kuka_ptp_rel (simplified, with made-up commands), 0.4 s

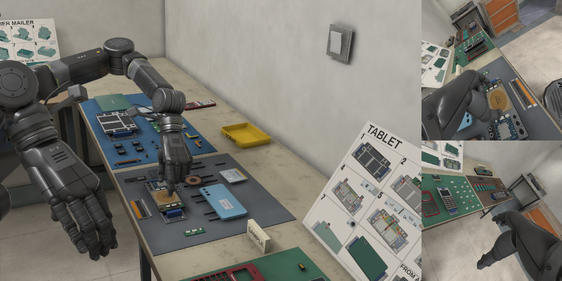R joints 111 66 -71 120 -105 109 -106, 431 -325 253, 0 0 -100, 88 -48 0, 96, tips 15 -12 123, 21 106 124, 4 106 125, -13 107 122, -28 104 102. L joints 109 53 -111 107 114 -44 -14, 456 140 60, -15 -9 -99, -50 86 0, 40, tips 15 -9 124, 15 -84 126, 6 -44 74, -10 -40 66, -22 -39 60. Torso joints 233. Base. Camera 675 -837 647, -10 90 -42, 99 11 2

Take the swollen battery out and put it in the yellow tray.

R: PTP_REL {A1 0.02, A2 0.05, A3 0.02, A4 0.06, A5 0.03, A6 0.01, A7 0.01}
L: PTP_REL {A1 -2.26, A2 -0.11, A3 -0.30, A4 -0.27, A5 -1.06, A6 1.68, A7 -0.64}
L: GRIP(39.9)
